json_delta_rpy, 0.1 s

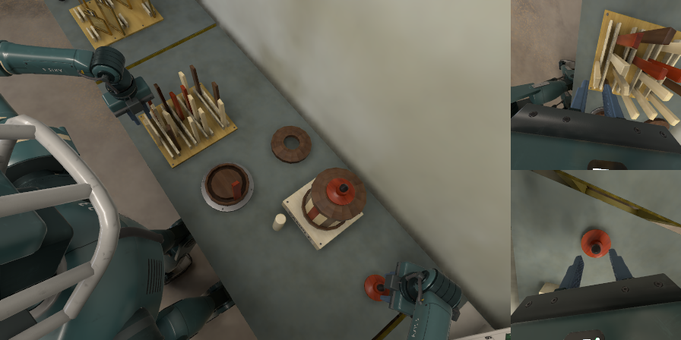R 548 -392 74, 0 0 -100, -84 -54 0, 47. L 262 381 168, 0 -1 -100, 100 -1 0, 26. Base. Camera 256 -169 871, 24 30 -93, 81 -58 2

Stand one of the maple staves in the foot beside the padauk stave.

{"left": {"position": {"x": 0.2, "y": 0.2, "z": -2.1}}}
